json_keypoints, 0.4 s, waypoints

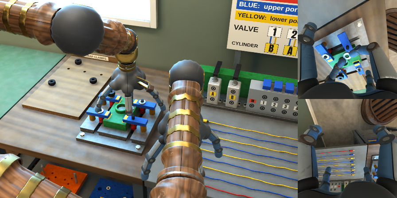R 620 -163 223, 0 0 -100, 0 100 0, 195, tips 0 -110 179, 109 0 179, 0 109 179, -109 0 179. L 590 234 127, 0 0 -100, -34 -94 0, 21, tips 0 20 162, 121 0 174, 0 -20 163, -121 0 174. Base. Camera 328 -757 952, 25 75 -61, 94 -34 -3
{"right": {"points": [620.2, -163.6, 342.8, 620.0, -271.2, 222.7, 620.0, -55.8, 222.9], "thumb": [0.0, -109.6, 178.9], "index": [109.4, 0.0, 179.0], "middle": [0.0, 109.4, 179.0], "ring": [-109.4, 0.0, 179.0]}, "left": {"points": [590.5, 233.3, 246.8, 583.1, 214.3, 126.8, 596.9, 252.8, 126.8], "thumb": [0.0, 20.5, 161.9], "index": [121.0, -0.2, 174.4], "middle": [-0.4, -20.0, 163.0], "ring": [-120.9, 0.2, 174.3]}, "base": [0.0, 0.0, 0.000]}

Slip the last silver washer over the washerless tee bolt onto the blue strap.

{"right": {"points": [620.8, -162.5, 342.5, 620.6, -270.3, 222.5, 620.7, -54.9, 222.5]}, "left": {"points": [593.4, 220.6, 231.1, 588.9, 207.7, 111.2, 597.7, 232.5, 111.0], "thumb": [0.0, 18.2, 160.3], "index": [120.7, -0.2, 174.6], "middle": [-0.1, -15.1, 160.1], "ring": [-121.0, 0.2, 174.2]}, "base": [0.1, -0.1, 0.000]}
